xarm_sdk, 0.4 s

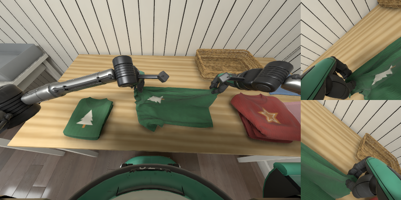R 433 -308 124, 2 0 -100, 100 -5 2, 0, tips 18 47 121, 22 62 126, 5 58 125, -13 53 122, -27 55 109. L 435 46 135, 1 1 -100, -100 6 -1, 0, tips 17 -45 122, 19 -61 126, 5 -58 125, -12 -54 121, -27 -55 109. Base. Head 0 49. Camera 125 0 499, 57 0 -82, 0 -100 0
right.set_servo_cartesian([433.4, -307.7, 123.8, 179.1, -0.2, 87.1])
right.set_gripper_position(0)
right.move_thumb(18.1, 47.0, 121.2)
right.move_index(21.8, 61.6, 126.1)
right.move_middle(4.6, 57.6, 124.5)
right.move_ring(-12.5, 53.2, 121.6)
right.move_little(-27.1, 55.1, 109.3)
left.set_servo_cartesian([434.8, 45.5, 135.4, -179.4, 0.8, -93.4])
left.set_gripper_position(0)
left.move_thumb(16.9, -44.9, 121.5)
left.move_index(18.9, -61.3, 125.9)
left.move_middle(4.6, -58.1, 124.7)
left.move_ring(-12.3, -53.5, 121.5)
left.move_little(-27.4, -55.3, 109.1)
base.move(0.0, 0.0, 0.0)
head.move(-0.1, 48.7)

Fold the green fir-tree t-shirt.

right.set_servo_cartesian([457.4, -308.5, 103.1, 179.0, -0.1, 87.1])
right.move_thumb(19.0, 69.9, 108.6)
right.move_index(20.0, 40.3, 117.8)
right.move_middle(5.0, 49.6, 120.6)
right.move_ring(-12.5, 53.1, 121.6)
right.move_little(-27.0, 55.1, 109.3)
left.set_servo_cartesian([460.9, 44.0, 112.4, -179.3, 0.7, -93.4])
left.move_thumb(19.3, -69.5, 108.3)
left.move_index(19.6, -40.0, 117.7)
left.move_middle(4.9, -49.6, 120.6)
left.move_ring(-12.3, -53.8, 121.5)
left.move_little(-27.5, -55.6, 109.1)
base.move(0.2, 0.0, 0.0)
head.move(-0.1, 48.6)
